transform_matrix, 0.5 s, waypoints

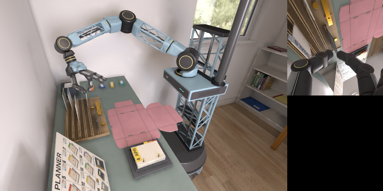R 753 -16 215, -28 39 -88, -89 24 39, 7, tips 0 -17 176, 30 125 157, 0 14 178, -30 124 157. Base. Camera 728 865 717, -31 -78 -55, -94 35 3
matrix: -0.364 -0.887 -0.284 0.753 -0.890 0.242 0.386 -0.016 -0.274 0.393 -0.878 0.215; gripper: 0.007; thumb: 0.000 -0.017 0.176; index: 0.030 0.125 0.157; middle: 0.000 0.014 0.178; ring: -0.030 0.124 0.157
base: 0.000 0.000 0.000

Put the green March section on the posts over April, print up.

matrix: -0.009 -0.992 -0.125 0.864 -0.993 -0.005 0.115 -0.166 -0.115 0.125 -0.985 0.215; thumb: 0.000 -0.016 0.176; index: 0.030 0.125 0.156
